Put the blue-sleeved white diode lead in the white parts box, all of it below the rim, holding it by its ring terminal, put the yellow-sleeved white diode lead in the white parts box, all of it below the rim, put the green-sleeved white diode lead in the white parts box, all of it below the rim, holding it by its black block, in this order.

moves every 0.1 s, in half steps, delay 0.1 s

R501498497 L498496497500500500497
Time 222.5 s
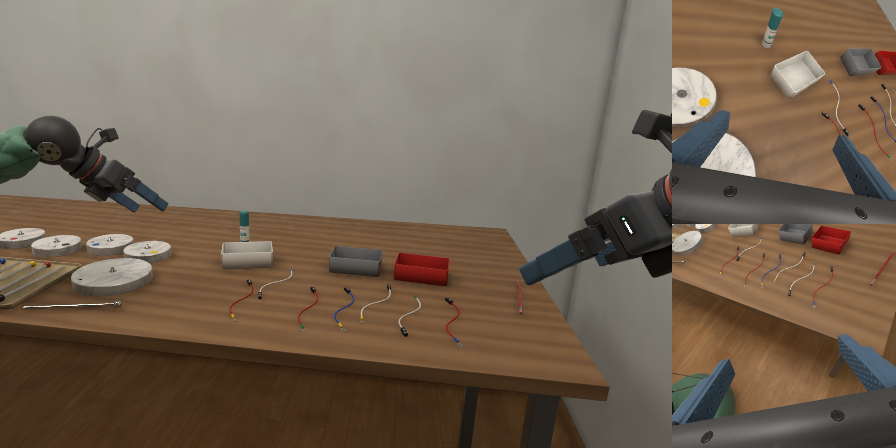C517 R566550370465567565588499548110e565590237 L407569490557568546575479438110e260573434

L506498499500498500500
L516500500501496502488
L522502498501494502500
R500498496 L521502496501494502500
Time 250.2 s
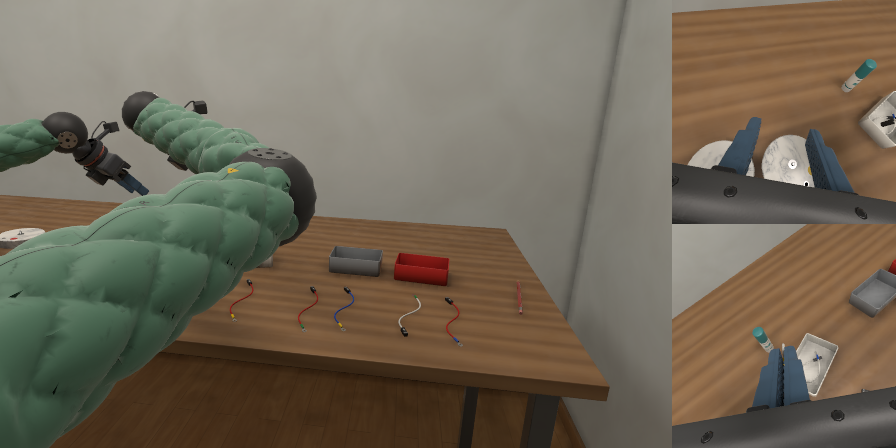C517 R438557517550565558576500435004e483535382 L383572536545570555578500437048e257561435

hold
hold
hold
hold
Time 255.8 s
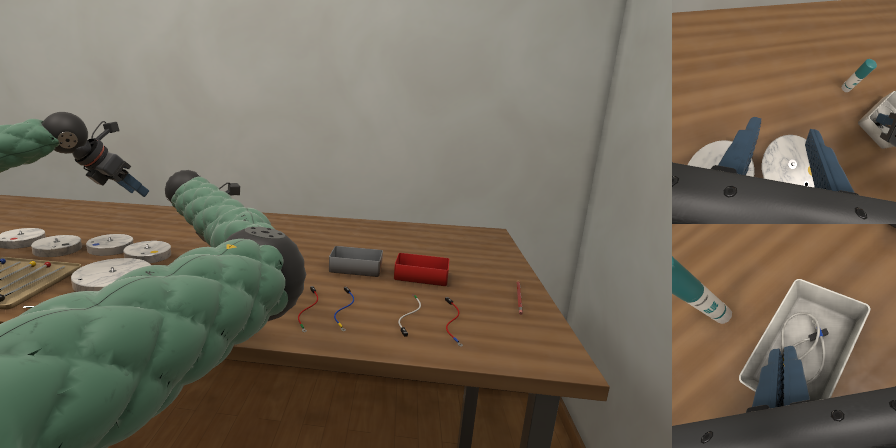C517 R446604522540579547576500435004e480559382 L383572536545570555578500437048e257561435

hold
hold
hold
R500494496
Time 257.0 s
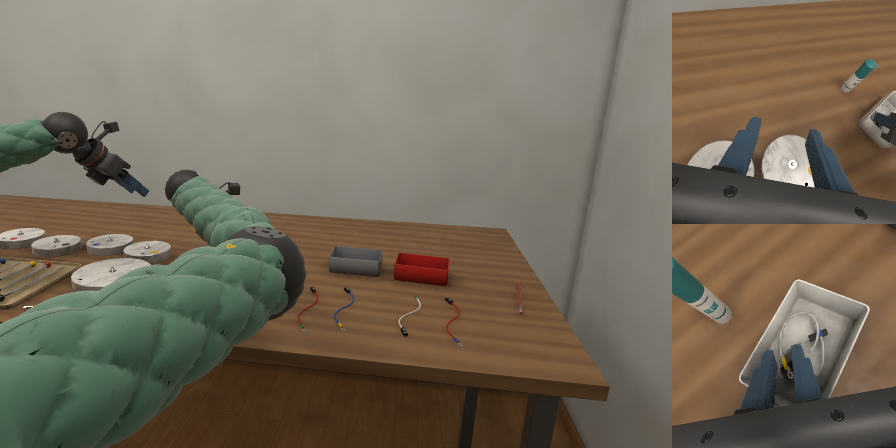C517 R446604522540579547576500435018e480559382 L383572536545570555578500437048e257561435

hold
R501486497
R501472497500496500500
R503452493503492501500
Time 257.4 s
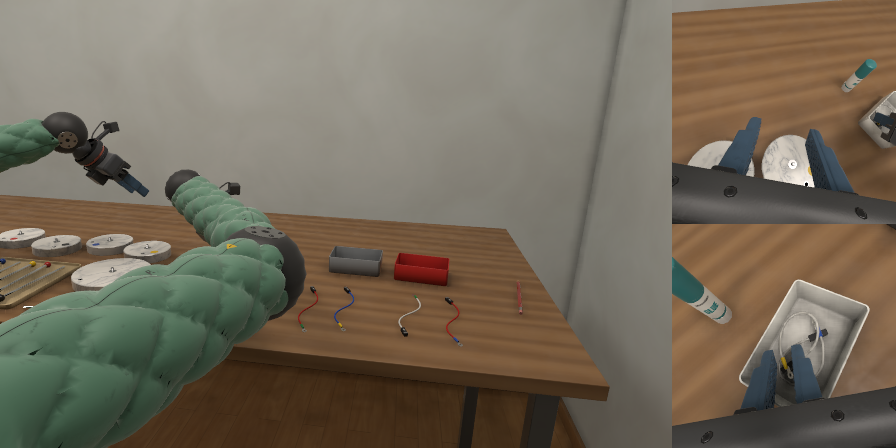C517 R446604522540579547576500435018e480559382 L383572536545570555578500437048e257561435

R507438489503490501500
R522438475502488499500
R538446458502484499500
R558466441503482501500
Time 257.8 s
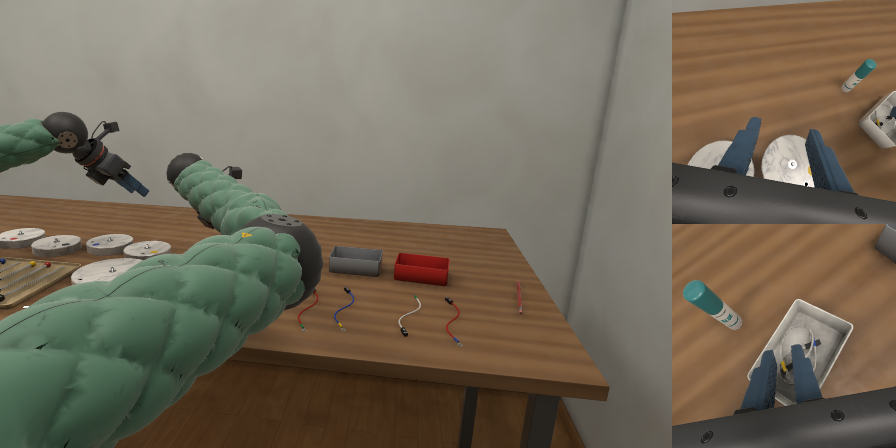C517 R448593520537578550580500440018e488554380 L383572536545570555578500437048e257561435

R571484429503482501500
R576496421502482499500e604528437 L501496497
R580498416502480499503
R578500417503480501500
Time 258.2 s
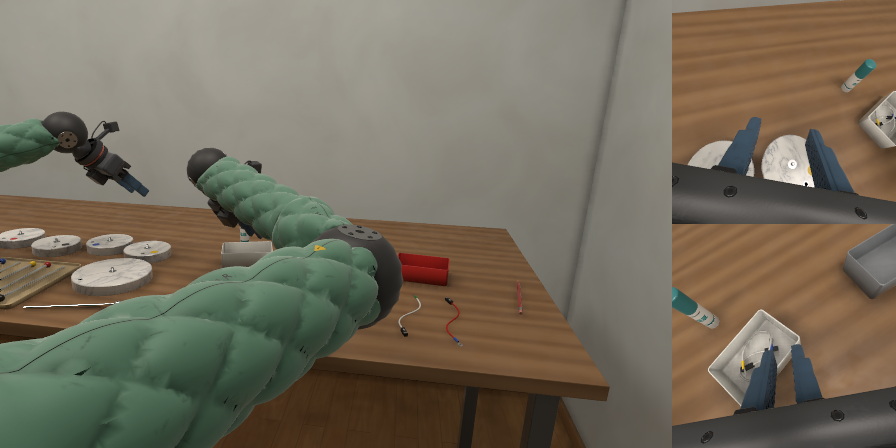C517 R461589507531577556587501451018e511555368 L383572536545570555578500437048e257561435

R578496417503480501500
R579498415502480499500
R578498417502480499500
R579498419502480499500
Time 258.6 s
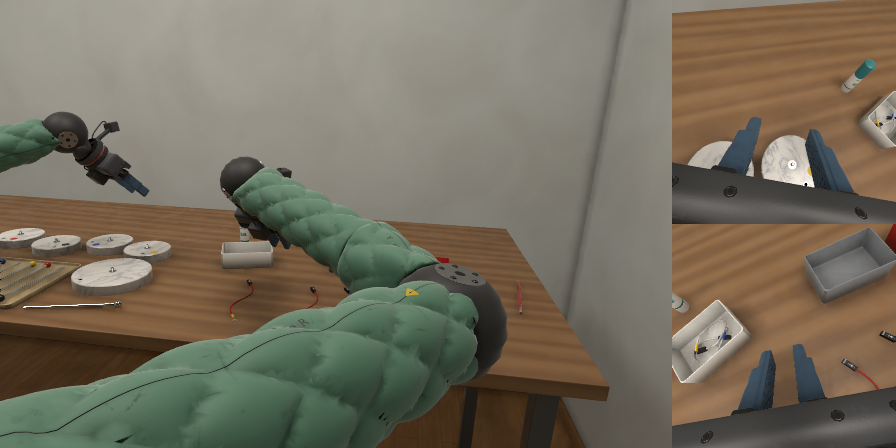C517 R478588490522575562593502464021e534559350 L383572536545570555578500437048e257562435

R580498416503480501503e574512406 L498498497
R579498415503480501500e571508401
R578498417503482501500
R577498418502482499500
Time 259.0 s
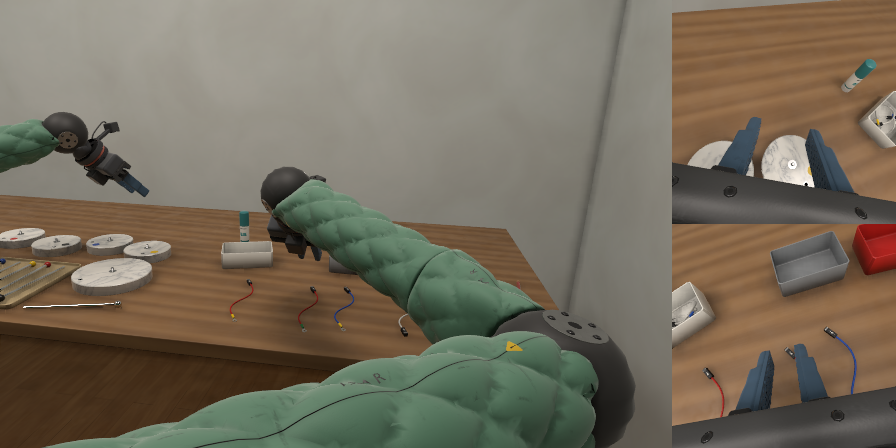C517 R494588473514574566598502478024e551560328 L383572536545570555578500437048e257562435

R577498418502480499500
R578498417502480499500e547506397
R575498419503480501500e541504398
R568502426503482501500e530506411
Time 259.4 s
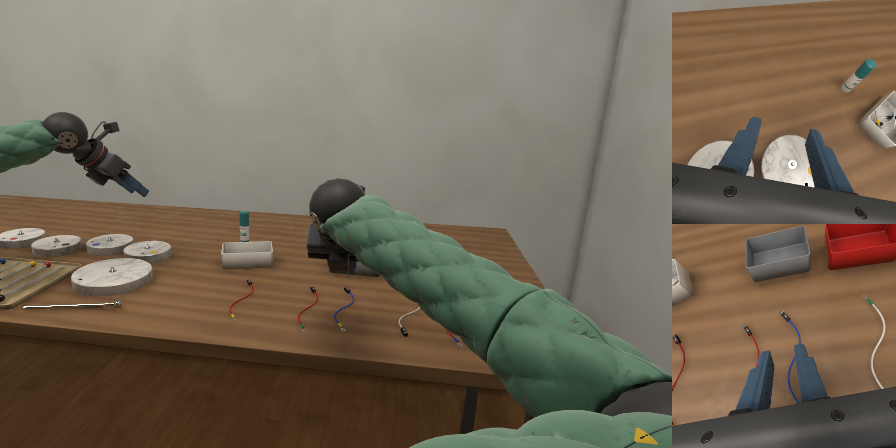C517 R510588457505573568600501491024e563562306 L383572536545570555578500437048e257562434

R564506433502484499500e525508417
R557512440502484499500e520508425
R555514443503486501503
R551518446503486501500
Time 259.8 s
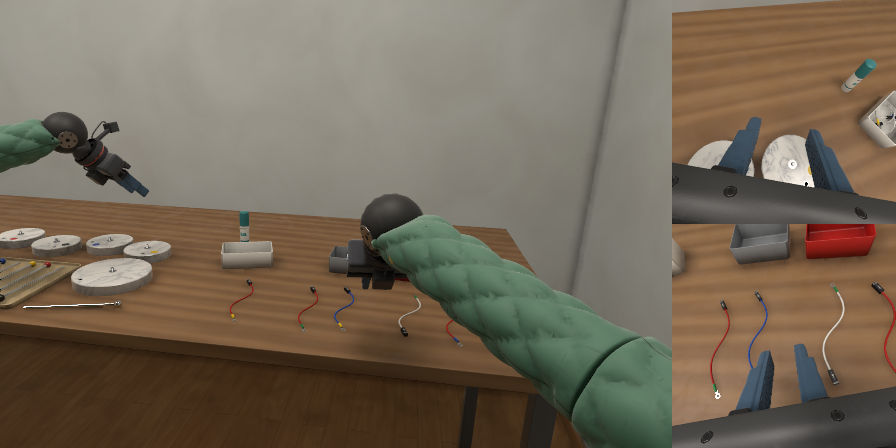C517 R524590443497572570600501504024e569562286 L383572536545570555578500437048e257562434

R548516448502486499500
R544516450502488499500
R538512458502490499500
R526508470502492499500
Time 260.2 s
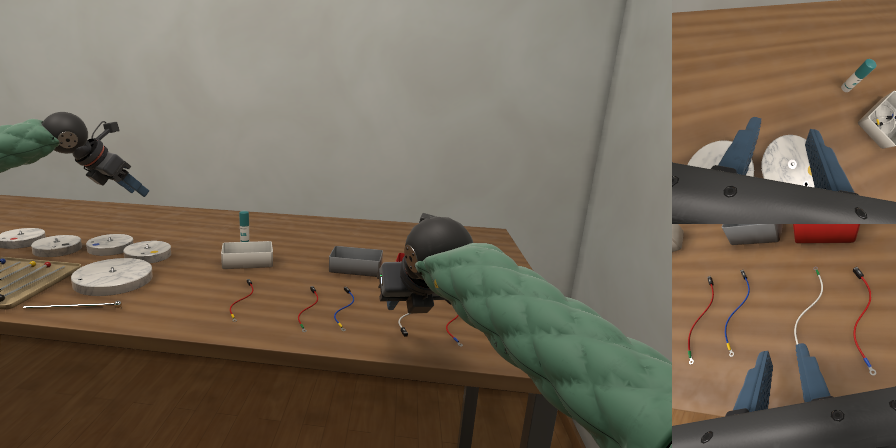C517 R534594432490571570599500513027e571564271 L383572536545570555578500437048e257562434

R516504481
R505500490
Re500494504
hold
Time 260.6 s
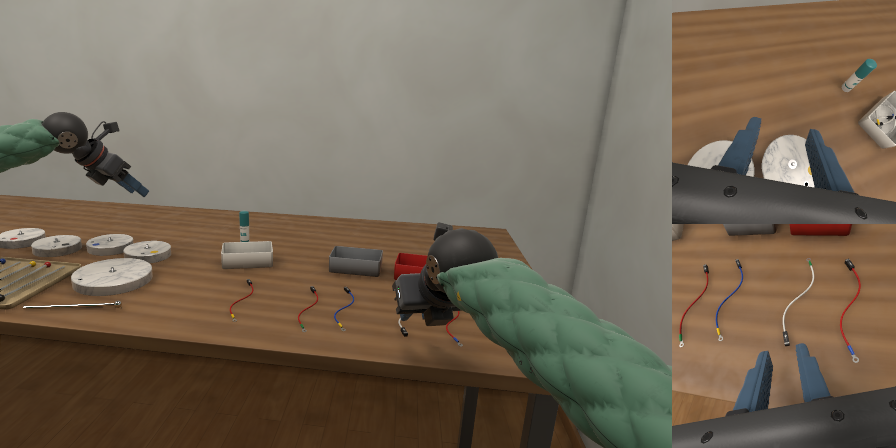C517 R538596428488570570599500517027e572565266 L383572536545570555578500437048e257562435

R501496497 L500494496
hold
hold
hold
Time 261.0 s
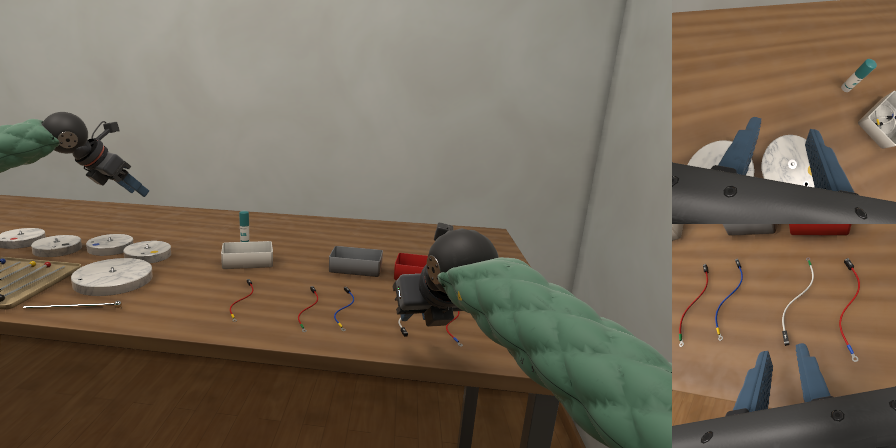C517 R538596428488570570599500517027e572564266 L383572536545570555578500437048e257562435

R500498500
hold
R499498498
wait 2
R497510511
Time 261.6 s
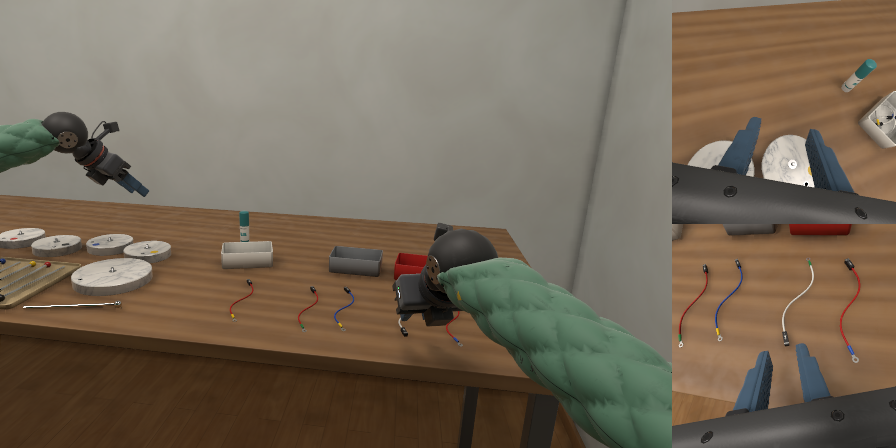C517 R538596428488570570599500517027e572564266 L383572536545570555578500437048e257562434

R495524526
R491540543
R491546547500498500500
R492542537
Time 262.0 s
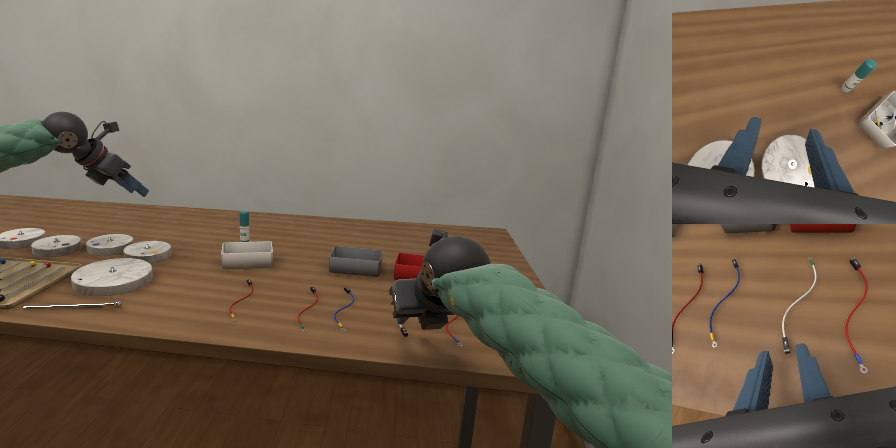C517 R537601434488570570599500517027e571567272 L383572536545570555578500437048e257562435

R496530524
R497518511
R498508504
L500496496
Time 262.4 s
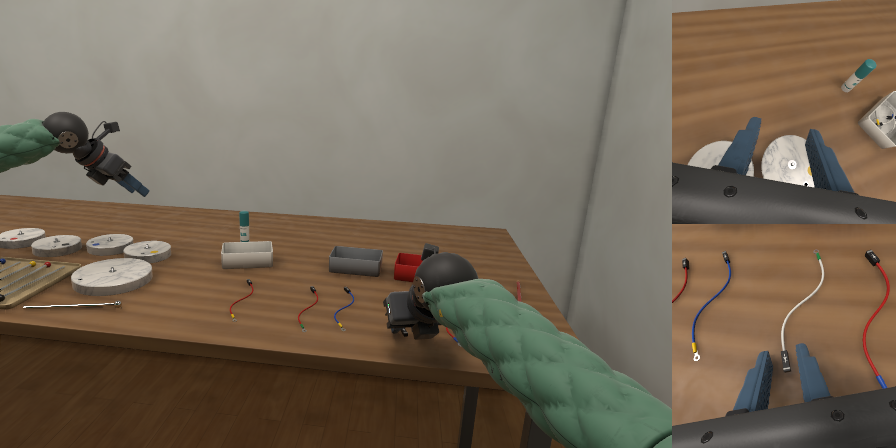C517 R536609440487570570598500518027e569571277 L383572536545570555578500437048e257562434

hold
R499498498500502500474
hold
R499498498500500500500
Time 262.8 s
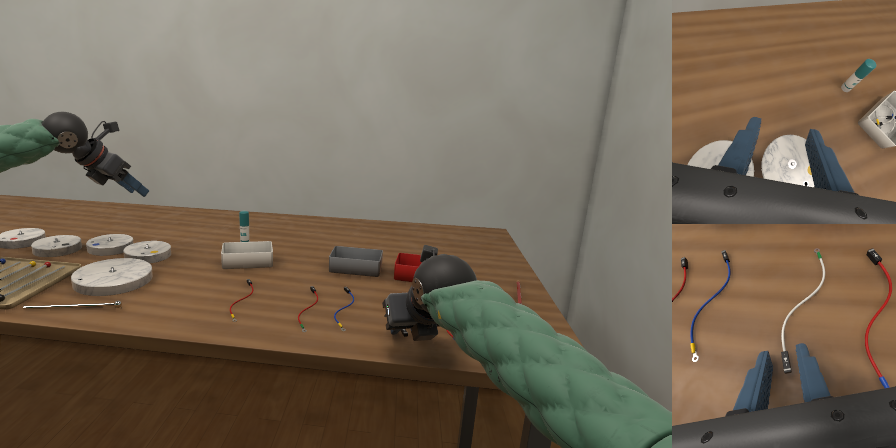C517 R536609440488570570598500517023e569571278 L383572536545570555578500437048e257562434

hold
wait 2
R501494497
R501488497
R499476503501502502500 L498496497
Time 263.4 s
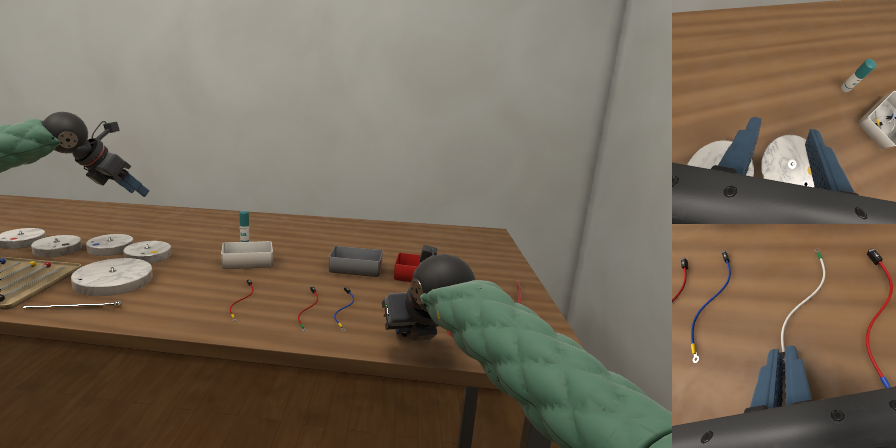C517 R536609440488570570598500517006e569571278 L383572536545570555578500437048e257562435

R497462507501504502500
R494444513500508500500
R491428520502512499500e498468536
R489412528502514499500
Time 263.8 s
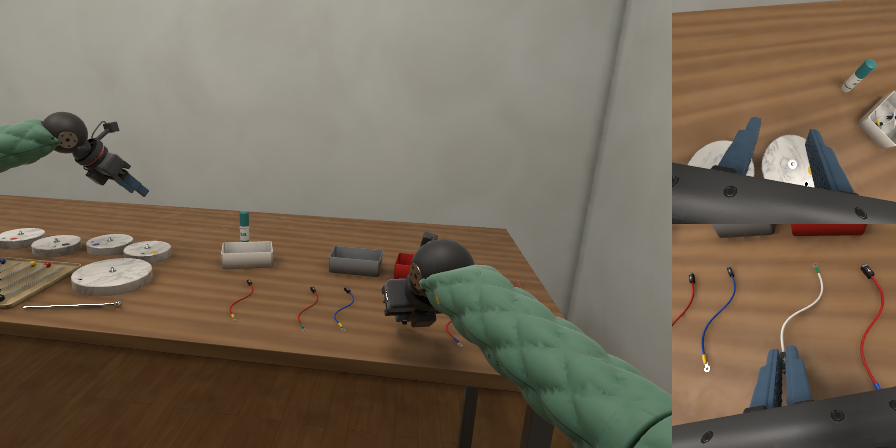C517 R535602442489570570599501514007e569569280 L382572536545570555578500437048e257562434

R487402533502516499500
R487392536502520499500
R483394538502520499500e488448566
R478394541502522499500
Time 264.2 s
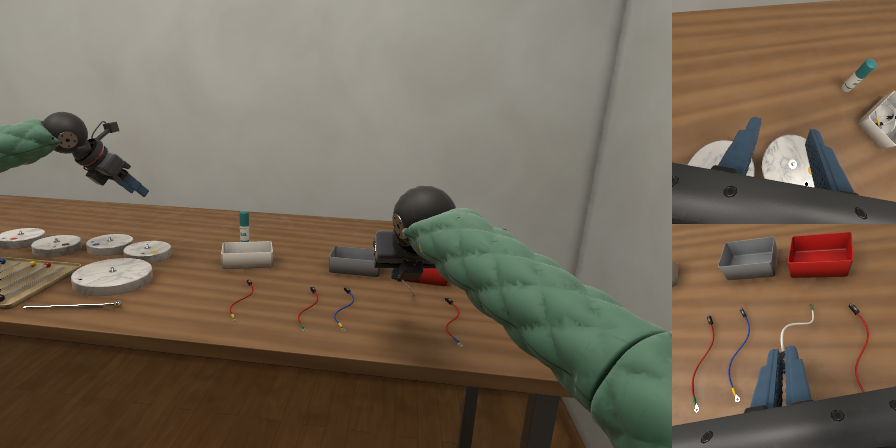C517 R533583449498570572600500503006e569560289 L382572536545570555578500437048e257562434

R469408542502520499500
R457424545502520499500
R446440547502520499500
R431460549502518499500
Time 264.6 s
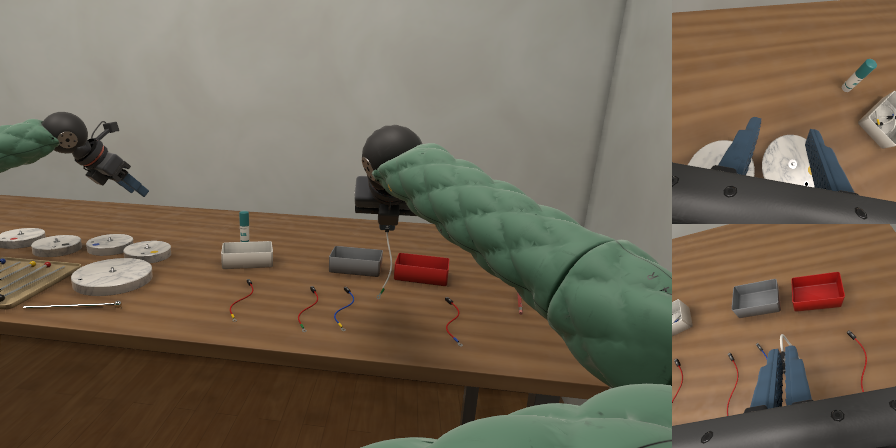C517 R526564458509569572599500488006e565549302 L382572536545570555578500437048e257562434

R421474551502518499500e459480595
R410486552503518501500e450484598
R404492554503518501500
R403494552502518499500
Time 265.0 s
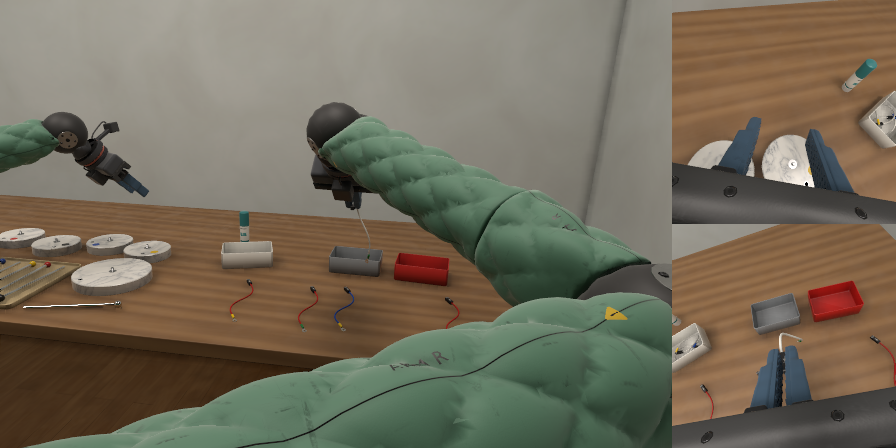C517 R510559470519568571597500475006e557544320 L382572536545570555578500437048e257563435

R399494554502518499500
R401494553502518499500
R402496555502516499500
R406494553503516498500
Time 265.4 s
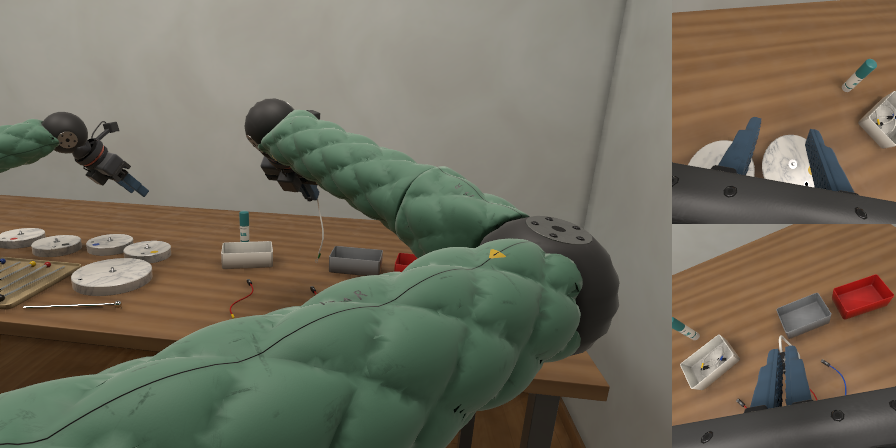C517 R490558482528568568593500462006e543541340 L382572536545570555578500437048e257562435

R401494553503518498500e404484596
R403492552502518499500
R400492551502518499500
R403494552503516501500
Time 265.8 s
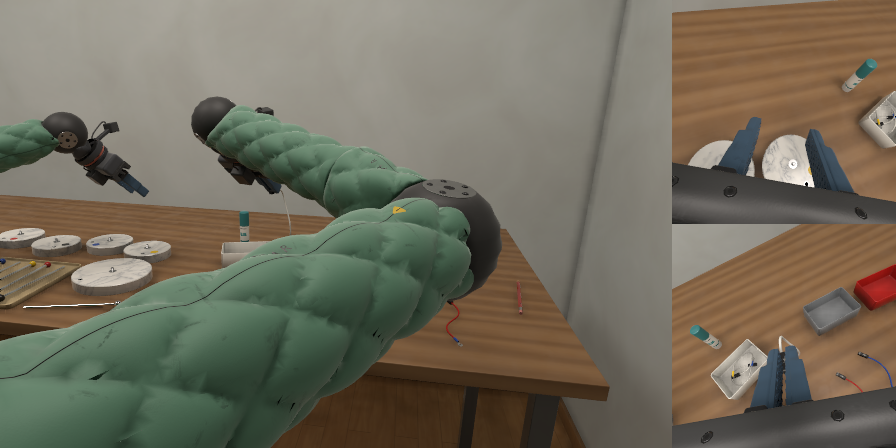C517 R469558494537567565587499451006e526538358 L382572536545570555578500437048e257563435

R405494551503516501500
R408494549502516499500
R418492543502514499500
R432494534502512499500
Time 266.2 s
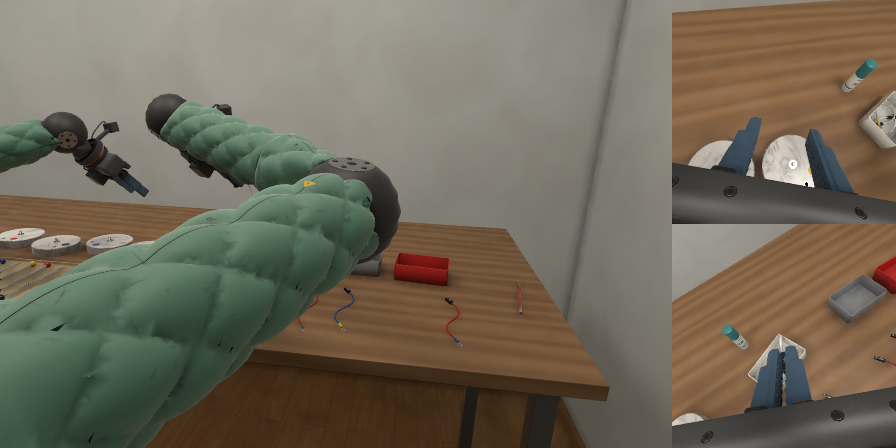C517 R449557505545566560581500441006e504535373 L382572536545570555578500437048e257562435

R446494526503510501500
R464496517503506501500 L502496496
R479496508
R491496501
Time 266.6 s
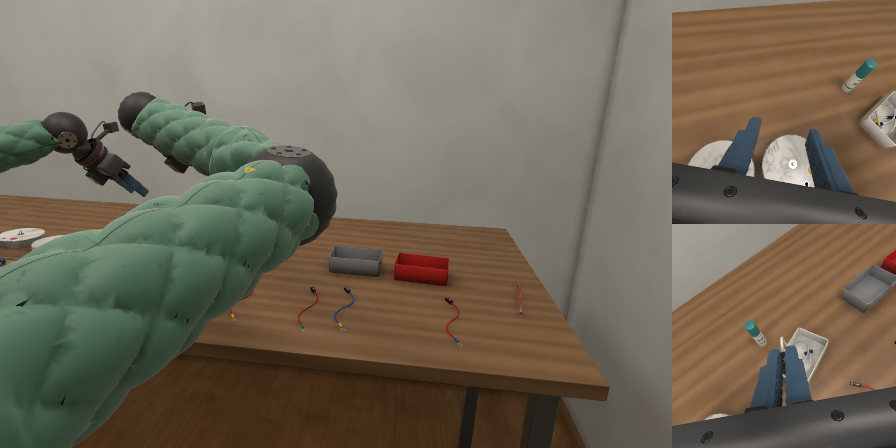C517 R438557511549565558576500435006e489534380 L382572536545570555578500437048e258562435

L500494496
R499496498
hold
hold
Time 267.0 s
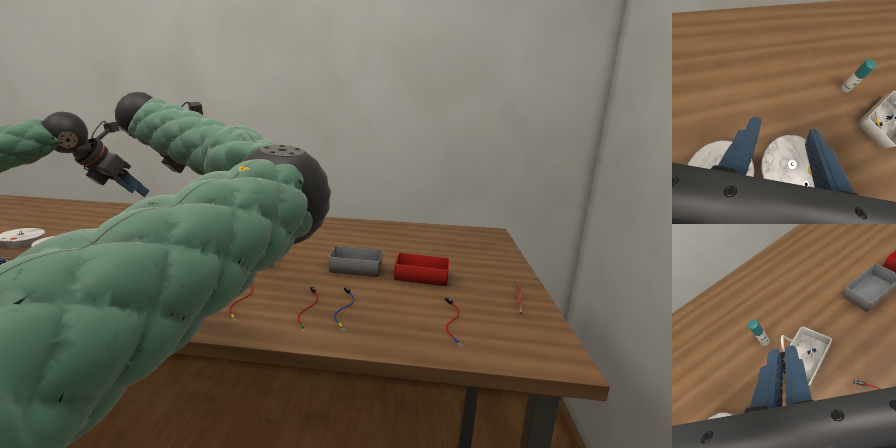C517 R436557512549565558576501435006e487534380 L383572536545570555578500437048e257562435

hold
L500496496
hold
hold
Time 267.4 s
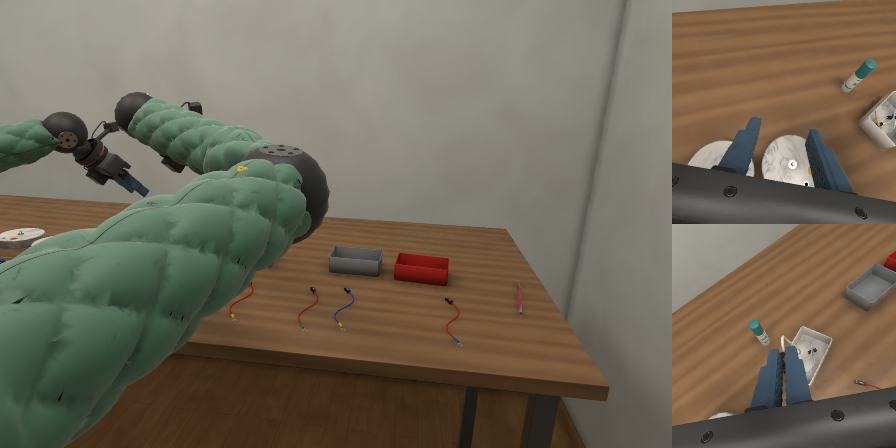C517 R436557512549565558576501435006e487534380 L383572536545570555578500437048e257562435

hold
hold
hold
hold
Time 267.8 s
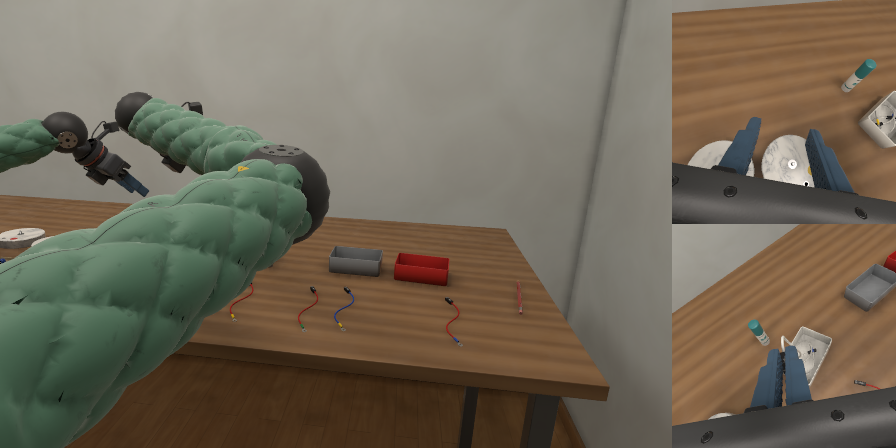C517 R436557512549565558576501435006e487534380 L383572536545570555578500437048e257562435

hold
hold
R500504496500502500500
R498514497
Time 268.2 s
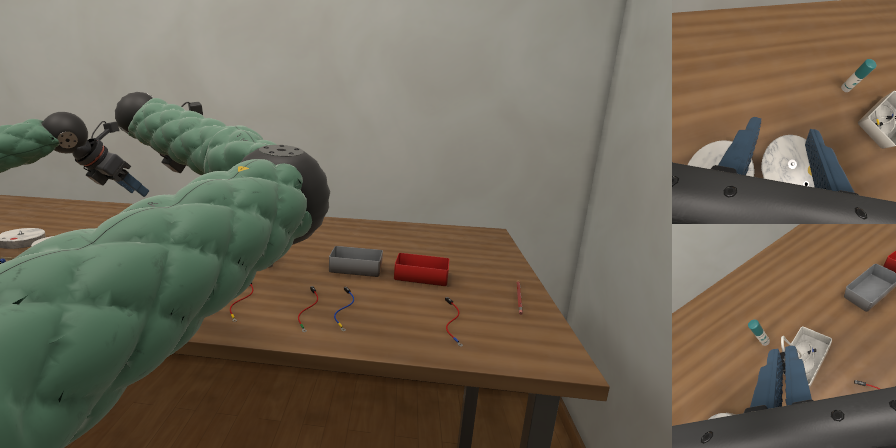C517 R436557512549565558576501435006e487534380 L383572536545570555578500437048e257562435

R496530498
R500544496
R511550495
R526546496499500498500
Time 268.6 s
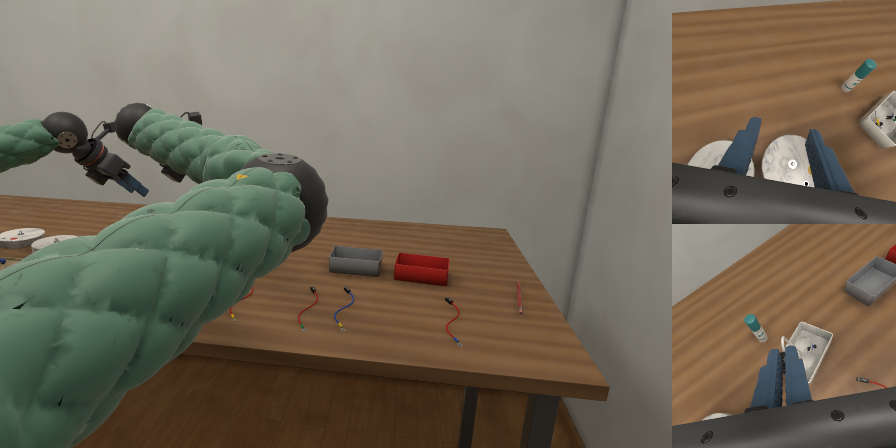C517 R436564512549565557576500434006e487537381 L382572536545570555578500437048e257562435

R545536496
R559530497500500500500
R566526500499500503500
R559532504 L501496497
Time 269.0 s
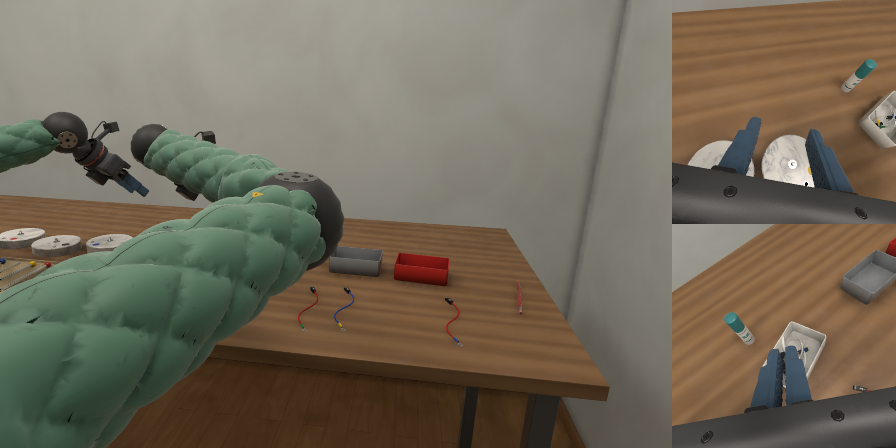C517 R445573512550565557575500434006e493542378 L383572536545570555578500437048e258562435

R547542511497500502500
R532552518494500506500
R515554521491500508500
R499554522489500509500 L500496496
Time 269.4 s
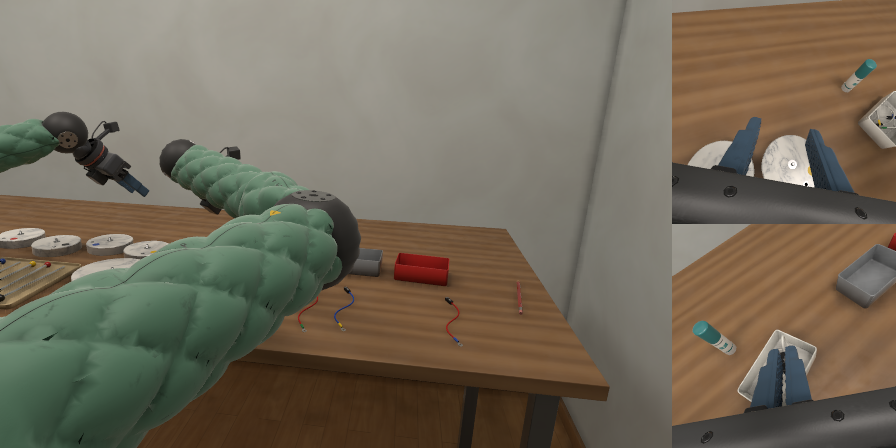C517 R455582515548568555575500434006e496547377 L383572536545570555578500437048e257562435

R485554521487500510500
R472548519488500512500
R469546514492500510500
R470544509494500506500
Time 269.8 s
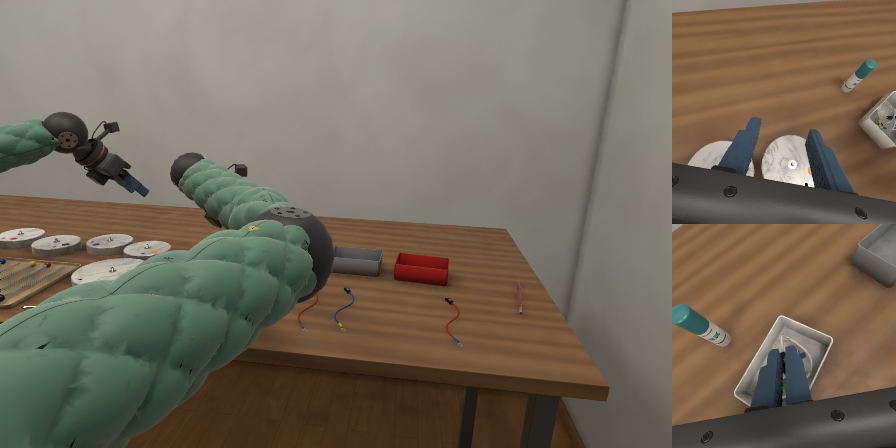C517 R452594520543576549575499434006e488553380 L383572536545570555578500437048e257562435

R477536505
R479528501498500501500
R487518498
R492508498
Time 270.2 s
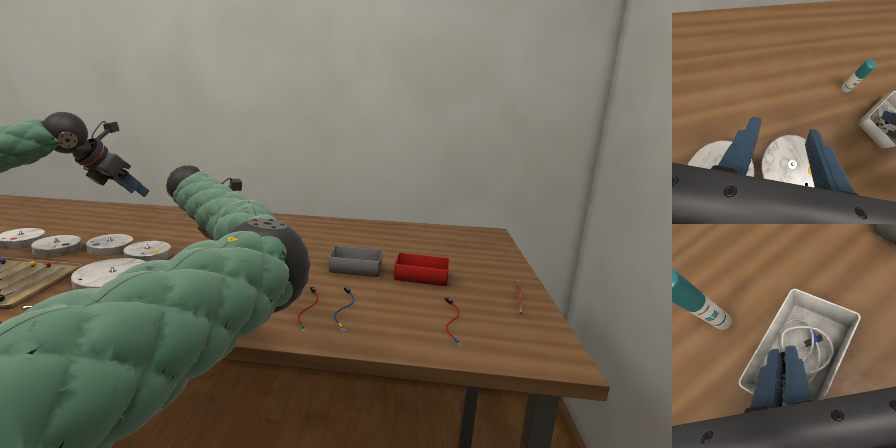C517 R447602522541579546575499434006e481557382 L383572536545570555578500437048e258562435

R496502498
hold
hold
hold
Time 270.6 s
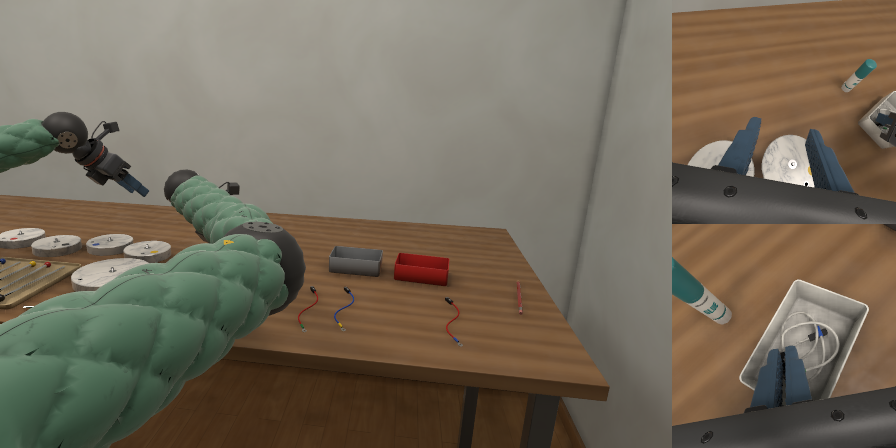C517 R446604522541579546575499434006e480558383 L383572536545570555578500437048e257562435

hold
hold
R500494496
hold
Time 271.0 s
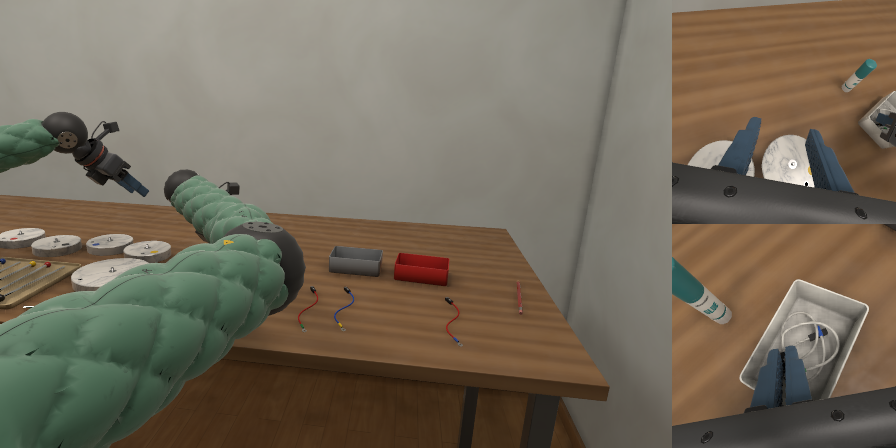C517 R446604522541579546575499434006e480558383 L382572536545570555578500437048e257562435

hold
hold
hold
R501496497501500502511
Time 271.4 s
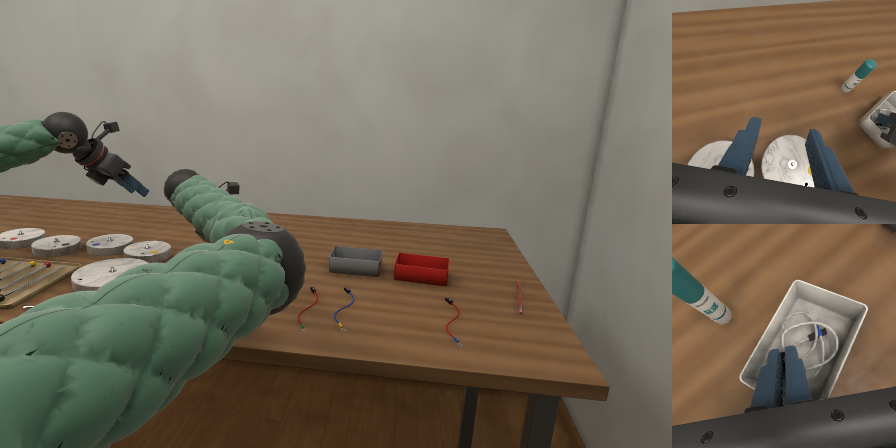C517 R446604522541579546575499434006e480558382 L383572536545570555578500437048e257562435

hold
R500496496500500500500
hold
R500492496
